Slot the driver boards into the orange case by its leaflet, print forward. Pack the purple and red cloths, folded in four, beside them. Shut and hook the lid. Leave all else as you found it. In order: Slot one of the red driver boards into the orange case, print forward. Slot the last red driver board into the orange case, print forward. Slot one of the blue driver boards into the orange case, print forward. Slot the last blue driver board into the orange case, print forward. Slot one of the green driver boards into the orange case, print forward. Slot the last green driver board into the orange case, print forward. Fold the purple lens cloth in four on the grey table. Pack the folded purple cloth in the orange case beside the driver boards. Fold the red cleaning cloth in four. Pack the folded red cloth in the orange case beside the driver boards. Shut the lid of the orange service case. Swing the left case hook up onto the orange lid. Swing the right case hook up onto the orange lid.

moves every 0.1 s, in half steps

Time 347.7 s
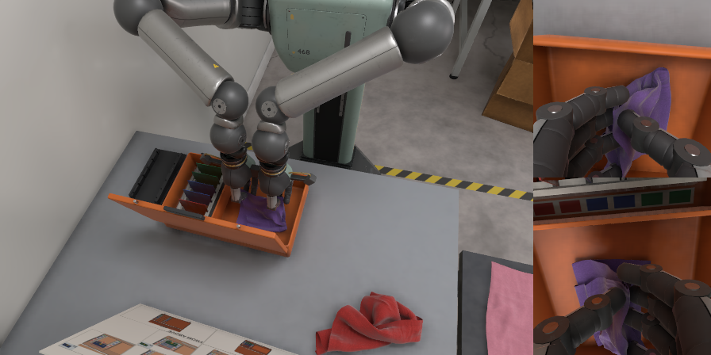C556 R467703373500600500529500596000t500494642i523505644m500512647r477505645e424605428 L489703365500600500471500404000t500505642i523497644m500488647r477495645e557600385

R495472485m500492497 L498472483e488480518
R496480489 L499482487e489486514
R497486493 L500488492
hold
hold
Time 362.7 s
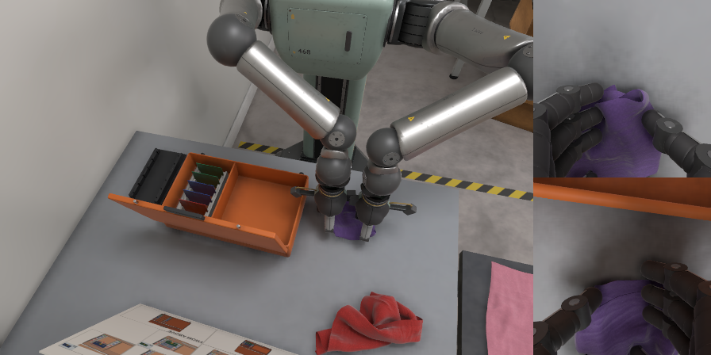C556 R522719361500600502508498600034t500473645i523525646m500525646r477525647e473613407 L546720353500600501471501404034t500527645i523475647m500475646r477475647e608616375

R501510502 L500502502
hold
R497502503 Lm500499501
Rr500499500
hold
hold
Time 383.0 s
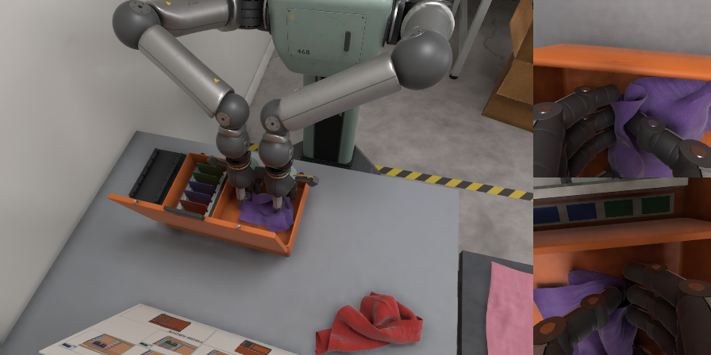C556 R468716382502600505529495596007t500488644i523512647m500513646r477512646e420613427 L493716373502600505471505404009t500513644i523487646m500487646r477487646e558610379

Rt500495501 Lt500504501r500498500
R502498500 Lt500503500i500498500m500498500r500498500
Rt500497500i500503500m500502500r500503500 Lt500503500i500498500m500498500r500498500
Rm500502500 Lt500502500
Rt500498500i500502500m500502500
hold
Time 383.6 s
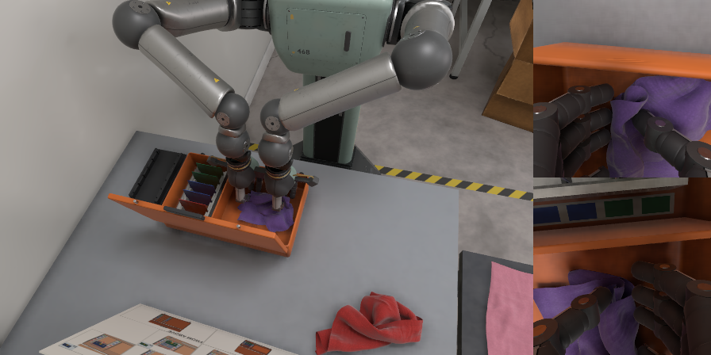C556 R468716382502600505529495596018t500481645i523517647m500517647r477517646e420613427 L492716373502600505471505404017t500518645i523484646m500483646r477483647e558610379

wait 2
R501494502 L503494503
R503488503 L503488503
R503480505502500500500 L503480505502500500500
R504472507504498499500t500499500i500501500m500501500r500501500 L504472507t500501500i500498500m500498500r500499500
R506464512 L506466512502500499500
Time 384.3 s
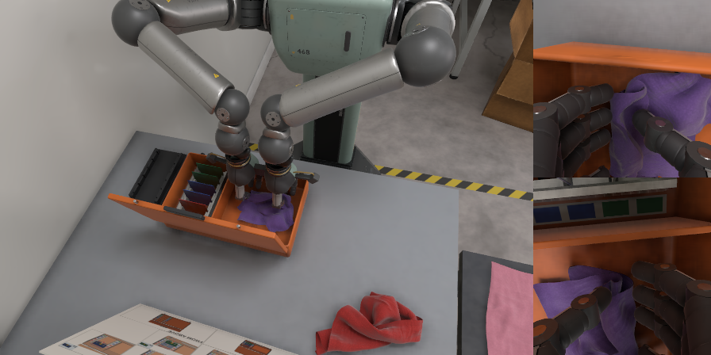C556 R469712383502600506528493596018t500481645i523517647m500517647r477517646e420611428 L493713374501600506471506404018t500518645i523483646m500483646r477483647e559608380

R505462514500500500500t500498500i500502500m500502500 L505462514t500502500r500498500
R505462514t500497500i500502500m500503500r500502500 L505462514500500500500t500503500i500498500m500498500r500498500
R502462509t500498500m500502500r500501500 L504462507t500502500e506474512
R501462502498500501500t500496500i500504500m500504500r500504500 L503464503498500501500t500505500i500495500m500495500r500496500
R502464499t500499500i500501500m500501500r500502500 L500464498496500501500t500502500i500498500m500498500r500498500
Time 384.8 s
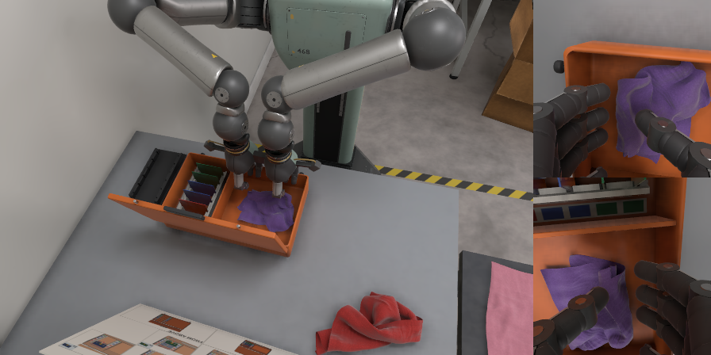C556 R469702385502600506528494596024t500478645i523520647m500520647r477520646e419605432 L493703376501600506471506404024t500521645i523480646m500480646r477480647e562601382

R499464494496500501500t500496500i500504500m500504500r500505500 L499464494496500501500t500505500i500496500m500496500r500495500
R498464489496500501500t500499500i500501500m500501500r500501500 L498464491496500501500t500502500i500499500m500499500r500498500
R496464489496500501500t500495500i500504500m500504500r500504500e511478507 L499466487t500505500i500495500m500495500r500495500
R495464485496500501500t500499500i500501500m500501500r500501500 L498464483496500501500t500502500i500498500m500498500r500499500
R496468481496500501500t500495500i500504500m500504500r500504500 L496468483t500504500i500495500m500495500r500496500
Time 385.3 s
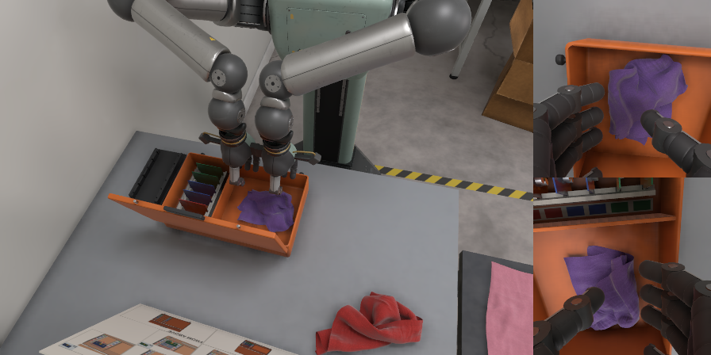C556 R468693382501600502528498596032t500475645i523524647m500524647r477524647e420600435 L493693373501600502471502404034t500526645i523475646m500475646r477475647e563596385

R496472481498500501500t500499500i500501500m500501500r500501500 L496472483498500501500t500502500i500499500m500499500r500499500
R495478485498500501500t500496500i500504500m500504500r500504500 L498478483498500501500t500505500i500496500m500496500r500495500
R496486491t500493500i500507500m500507500r500507500 L500486490t500507500i500493500m500493500r500493500
R500492498t500491500i500509500m500508500r500508500 L501494496498500500500t500507500i500493500m500493500r500493500
R502496500t500493500
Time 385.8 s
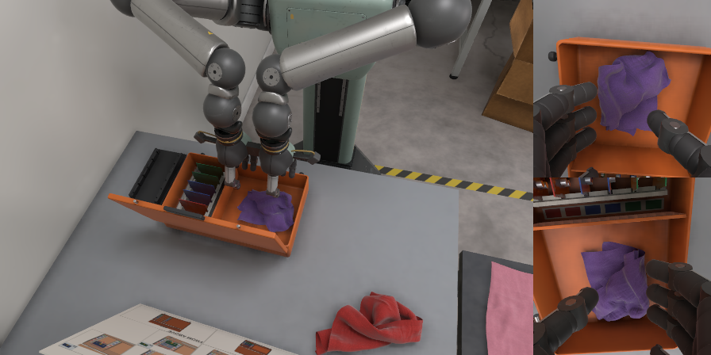C556 R467689378500600500529500596045t500468645i523531647m500531647r477531647e422598435 L492689369500600500471500404047t500533645i523468647m500468646r477468647e562594387

hold
L501498502
Rt500502500i500497500m500498500r500498500 Lt500498500i500502500m500502500r500502500
R502500500500502500500t500505500i500494500m500495500r500495500 L503498503t500498500i500501500m500501500r500501500
R502500500500504500500m500495500 L506496501t500494499i500503500m500502500r500503499
R502500499500508502500t500505500i500494500m500495500r500495500 L510494500t500498500m500502500r500502500
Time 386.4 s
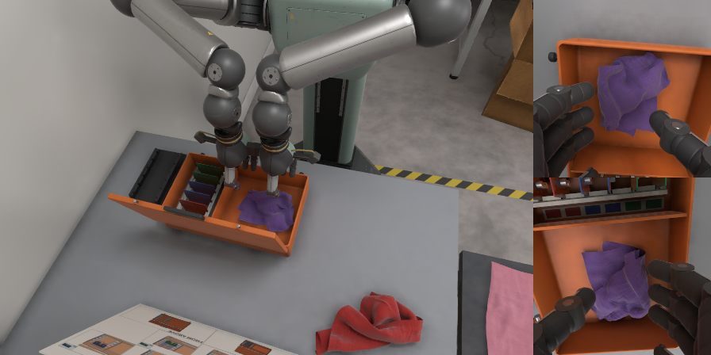C556 R467689378500600500530500595044t500468645i523530647m500530647r477530647e422598435 L492689369500600500471500404048t500533645i523468646m500468646r477468647e562594387

R503500497500514502500t500505500i500495500m500495500r500495500 L514494501t500496500r500502500
R505500495500518500500t500504499i500497499m500498499r500498499 L518492500t500492498i500504499m500505499r500505499
R505502495500522500500t500502500m500499500r500499500 L522490501t500501500i500501500m500501500r500501500
R503504495500528500500t500502500i500498500m500499500r500499500 L527488500t500502500
R504504493500530500500t500506499i500497500m500497500r500497500e510498492 L529488499t500504501
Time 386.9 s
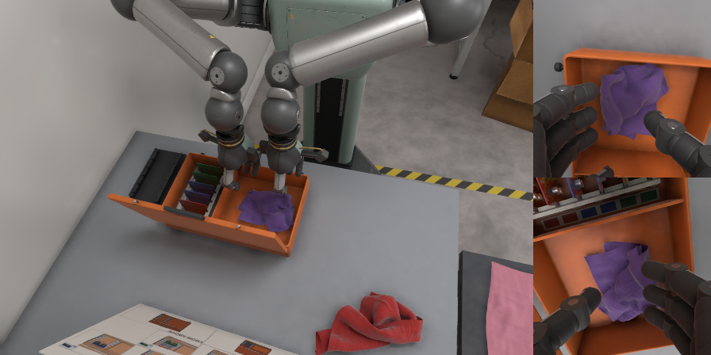C556 R468689376500600500547500588036t500472645i523525646m500526647r477526646e423600433 L497687369500600500471500404042t500530644i523471646m500470646r477471646e567592387

R504504491500532500500t500501500i500500501m500499500r500500501e515490495 L531488499
R505504489500532500500i500501500r500499500e514496493 L533488499
R504506491500534500500e507506489 L533488501
R504508491500532500500e503510488 L531490499
R504508491500532500500 L531494499
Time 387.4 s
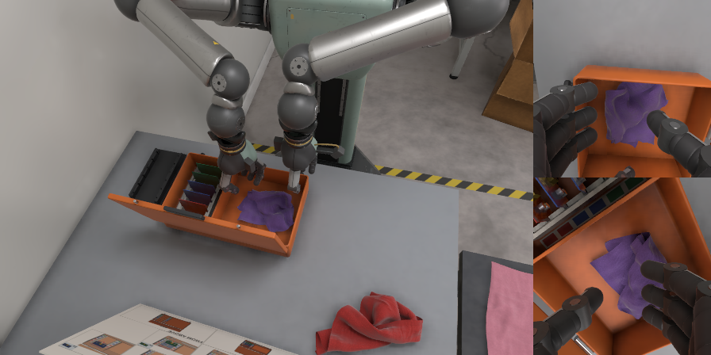C556 R468691373500600500571500570034t500474645i523525647m500525647r477525646e425599431 L505684369500600500471500404044t500531645i523470646m500470646r477471646e575590387

R504508491500532500500 L531494499
R504508491498532500500 L533494499501500502500
R502510492500532500500 L533496499501500504500
R502510492500534500500 L531496497501500506500
R504510491500532500500 L531496497501500506500
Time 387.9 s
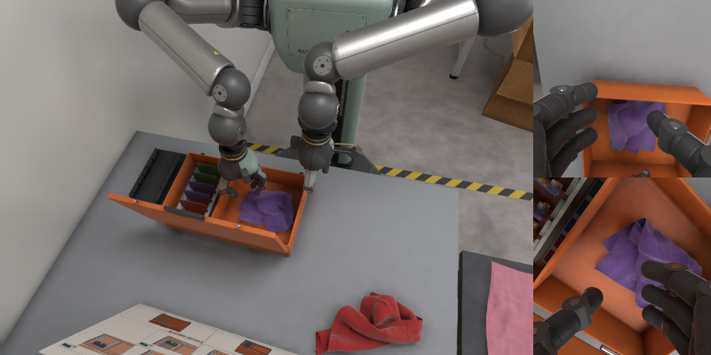C556 R469694370500600500589500545034t500474645i523525647m500525647r477525646e426603428 L513683368497600501471500404044t500531645i523470646m500470646r477471646e586590386

R503510488500532500500 L533496499501500504500e539500501
R503508488500532498500 L533496499503500505500e536500502
R502508490499532498500 L531496499503500505500
R502510490498534500500 L531496497501500504500
R502512490500532500500 L531498497501500504500
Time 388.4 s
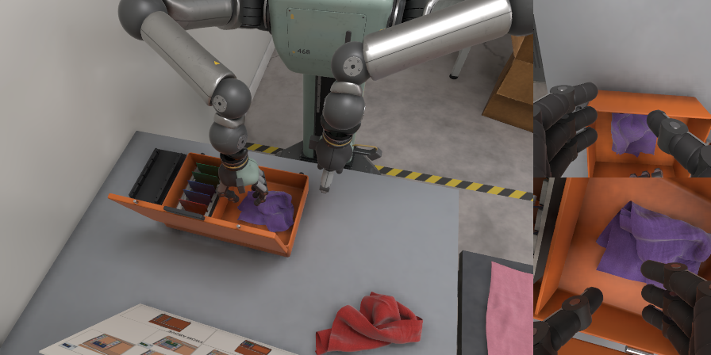C556 R470697367501600500599499516034t500474645i523525647m500525647r477525646e426607425 L521683367492600502471500404044t500531645i523470646m500470646r477471646e597591386

R503514488500532498500 L533498498501500506500
R501514488500532498500e507512489 L533498498501500506500
R502518492500532500500 L531496497503500505500
R501520494498532500500 L531498499503500505500
R499524494499530498500 L529498499501500504500
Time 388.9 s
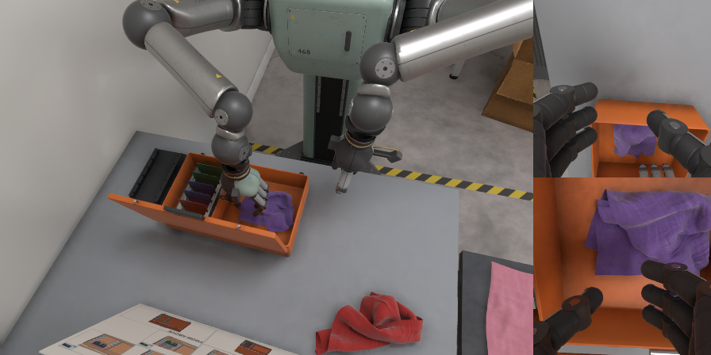C556 R470702364501600500599499485034t500474645i523525647m500525647r477525646e427611422 L530682366487599504471500404044t500531645i523470646m500470646r477471646e609593388

R499532496500520498500 L527498498501500504500
R499540498500510500500 L525498500
R500542500 L521498499501500502500
R500540502 L515498499
R500530502 L510498500500500502500
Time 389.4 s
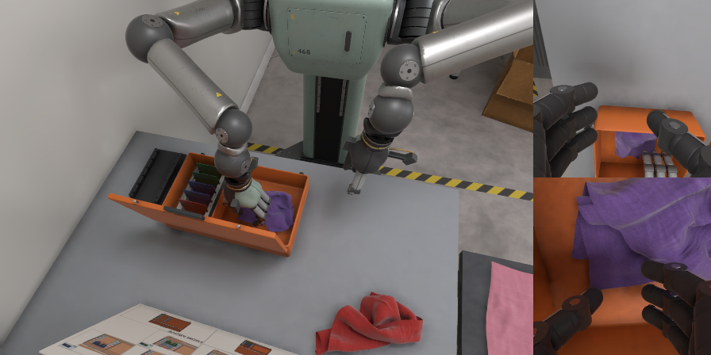C556 R470713363502600500597498475034t500474645i523525647m500525647r477525646e427618420 L536682365484599505471500404044t500531645i523470646m500470646r477471646e617596389

R498518501 L506498501
R500508502
hold
hold
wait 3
R497498503 L497500503
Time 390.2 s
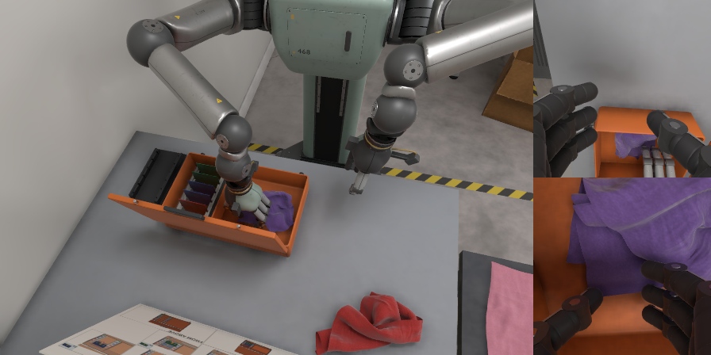C556 R470715363502600499597498475034t500474645i523525647m500525647r477525646e426619419 L537682365483598505471500404044t500531645i523470646m500470646r477471646e618596389

hold
hold
hold
hold
R500504500
R500508500
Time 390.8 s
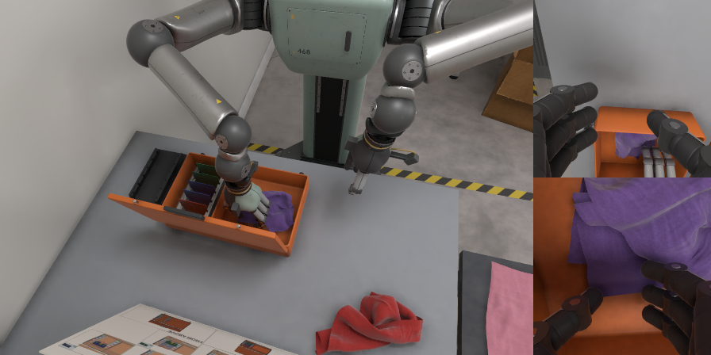C556 R470716362502600499597498475034t500474645i523525647m500525647r477525646e426620419 L537682365483598505471500404044t500531645i523470646m500470646r477471646e617596389

R500512500
R500514500
R500512502
R500510502
hold
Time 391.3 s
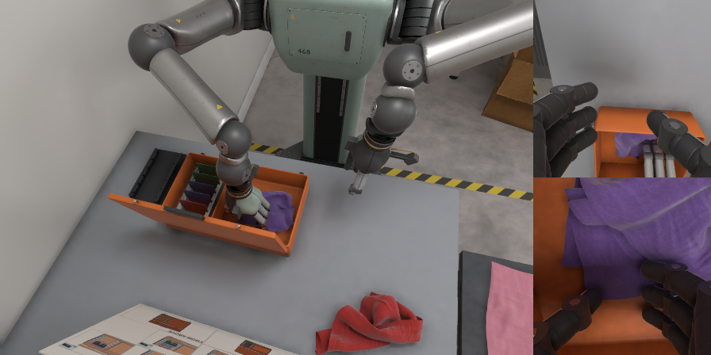C556 R470719362502600499597498475034t500474645i523525646m500525647r477525646e426621418 L537682365483598505471500404044t500531645i523470646m500470646r477471646e618596389

hold
R500504502
hold
Rt500501500i500499500m500498500r500499500
Rt500503500
Rt500508498i500496499m500496499r500496499
Rt500513496i500493498m500494498r500494498
Ri500493499m500494499r500493499
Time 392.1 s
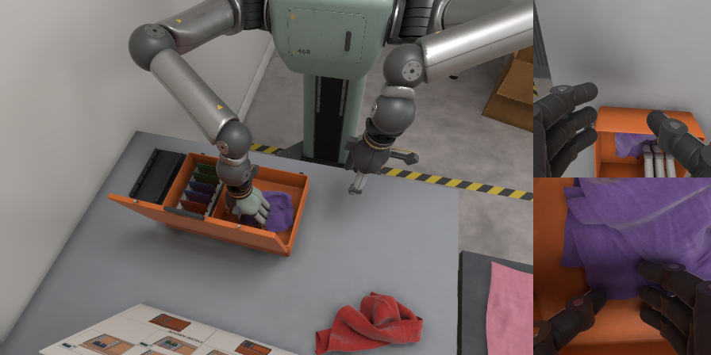C556 R470719362502600499597498475024t500479643i523522645m500521646r477522646e427622418 L537682365483598505471500404044t500531645i523470646m500470646r477471646e617596389

R501502502t500509497i500494499m500495499
R503500503t500506499i500496500m500496500r500496500
R504500501t500505499i500496500m500496499r500496499
R504500501m500496500
R504500501t500503500i500497501m500496500r500496500
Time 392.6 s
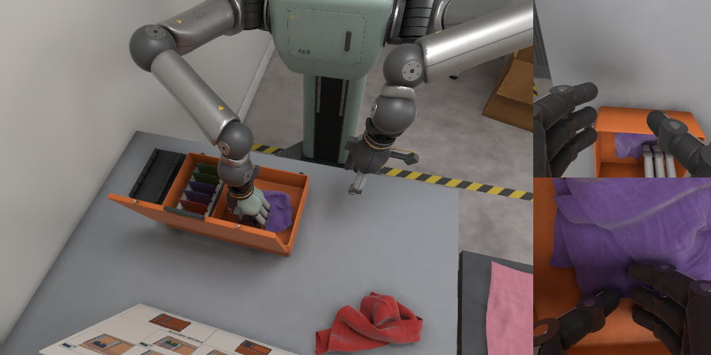C556 R470719362502600500597498475008t500489641i523515644m500515645r477515645e427622418 L537682365483598505471500404044t500531645i523470646m500470646r477471646e617596389

R504500501t500503500i500497500r500497500
R504500501t500503500i500497500m500497500r500497500
R504500501t500503500i500497500m500497500r500497500
R504500501t500503499
R504500501t500503499i500497500m500497499r500497499
